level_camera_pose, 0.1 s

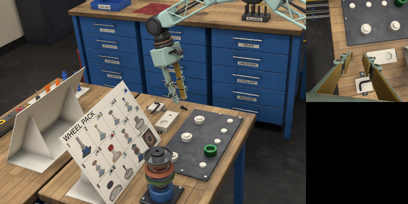R 39 904 1586, 20 95 -23, -69 -3 -72, 41. Camera 977, -5 50 86, 100 9 0
R510726646520595477431497428041

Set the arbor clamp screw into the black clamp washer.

R510728652521596480434499425041
